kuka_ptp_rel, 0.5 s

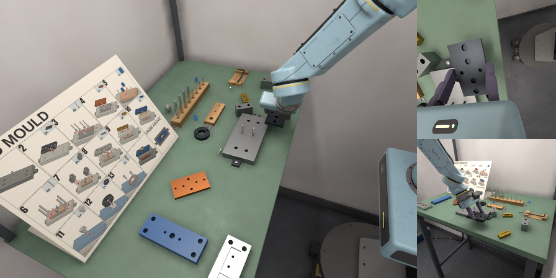R joints -11 29 -7 120 -51 48 -67, 490 -49 61, 0 -47 -88, -100 -1 0, 56. Torso joints 516. Camera 440 576 570, 33 -62 -71, -91 -41 -6

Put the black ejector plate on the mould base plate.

PTP_REL {A1 -4.94, A2 4.60, A3 3.51, A4 -15.42, A5 2.22, A6 15.05, A7 -6.22}
GRIP(45.9)
